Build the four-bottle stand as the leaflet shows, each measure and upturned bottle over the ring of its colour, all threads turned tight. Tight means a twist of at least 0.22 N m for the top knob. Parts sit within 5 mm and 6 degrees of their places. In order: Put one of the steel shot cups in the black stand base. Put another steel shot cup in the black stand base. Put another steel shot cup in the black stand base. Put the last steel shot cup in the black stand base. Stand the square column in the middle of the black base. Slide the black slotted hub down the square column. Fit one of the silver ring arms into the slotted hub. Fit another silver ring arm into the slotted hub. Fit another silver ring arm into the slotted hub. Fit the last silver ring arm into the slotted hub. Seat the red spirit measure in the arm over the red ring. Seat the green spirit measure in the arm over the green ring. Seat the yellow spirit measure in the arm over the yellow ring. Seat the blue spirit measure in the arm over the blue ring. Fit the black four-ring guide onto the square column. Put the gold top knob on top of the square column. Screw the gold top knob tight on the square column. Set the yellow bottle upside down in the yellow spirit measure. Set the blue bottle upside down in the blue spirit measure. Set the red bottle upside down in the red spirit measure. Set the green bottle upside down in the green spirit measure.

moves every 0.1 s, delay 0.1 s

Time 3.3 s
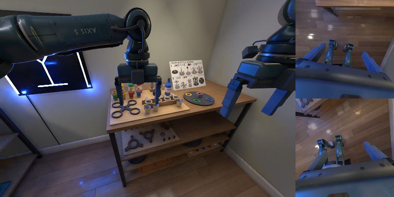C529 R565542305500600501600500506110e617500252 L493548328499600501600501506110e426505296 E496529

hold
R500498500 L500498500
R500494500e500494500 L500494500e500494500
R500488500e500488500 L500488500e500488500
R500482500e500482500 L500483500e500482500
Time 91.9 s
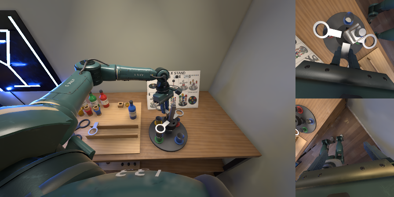C540 R595538257500600500586500449110e609496184 L526610351516597482424500435021e445546342 E530540

L500505500
hold
hold
L500510500
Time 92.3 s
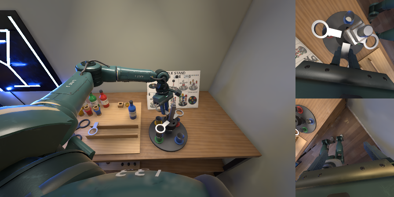C540 R595538257500600500586500449110e609496184 L526612351516597482424500435021e445547342 E530540

L500519500
L500521500
L500515500500499500515
L500509500
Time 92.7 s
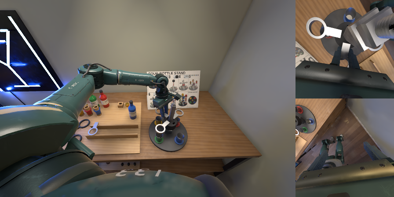C540 R595538257500600500586500449110e609496184 L526618351516597482424500435022e446549342 E530540

hold
hold
L499497501
L497487502500501500500
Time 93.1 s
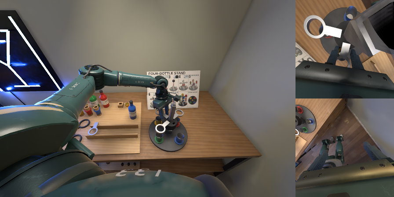C540 R595538257500600500586500449110e609496184 L526620351516597482425500434036e446550342 E530540

L492477504500504500500
L476480501500520500500
L459490497501538500500
L449499494500548500500
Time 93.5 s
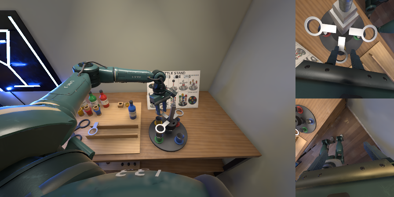C540 R595538257500600500586500449110e609496184 L519613352512597479414500450036e442547342 E530540

L447503493500551500500
L447505493500552500500
L447506494500552499506e472497491
L446506495500553500500e472494490
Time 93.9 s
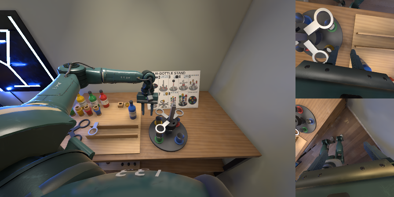C540 R595538257500600500586500449110e609496184 L497614349495597476402500521036e431547339 E530540

L447505495501553500500
L448505495501552499500
L447505496500552499500
L447505496500553500500
